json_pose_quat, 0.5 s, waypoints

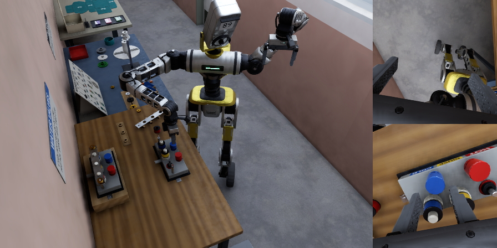R 421 -179 979, 0 0 -100, 91 41 0, 44. L 274 297 1380, 0 0 -100, 0 -100 0, 110. Base. Camera 1439 64 2097, -71 -12 -70, -14 99 -3
{"right": {"position": [0.421, -0.179, 0.979], "rotation": [0.002, 0.544, 0.839, 0.001], "gripper": 0.044}, "left": {"position": [0.274, 0.297, 1.380], "rotation": [0.000, 1.000, 0.000, 0.000], "gripper": 0.110}, "base": [0.000, 0.000, 0.000]}

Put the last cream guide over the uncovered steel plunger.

{"right": {"position": [0.422, -0.179, 0.994], "rotation": [0.002, 0.544, 0.839, 0.000]}, "left": {"position": [0.274, 0.296, 1.380]}}
